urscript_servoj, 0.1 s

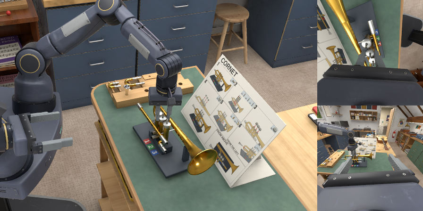R joints 39 -38 -15 137 65 72 59, 292 -263 398, 86 48 -15, 50 -86 13, 110. L joints 6 53 41 76 -52 78 -37, 547 83 157, 0 0 -100, -99 -15 0, 27. Torso joints 575. Base. Camera 541 -982 1130, -1 76 -65, 99 7 7
servoj([0.6752, -0.6643, -0.2670, 2.3886, 1.1334, 1.2616, 1.0361]) # right
rq_move(0) # right
servoj([0.0990, 0.9278, 0.7173, 1.3181, -0.9004, 1.3613, -0.6408]) # left
rq_move(193) # left
set_torso([0.575])
set_base([0.000, 0.000, 0.0000])

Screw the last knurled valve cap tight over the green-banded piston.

servoj([0.1148, 0.9347, 0.7439, 1.3197, -0.9164, 1.3685, -0.8197]) # left
rq_move(159) # left
set_base([0.000, 0.000, 0.0001])
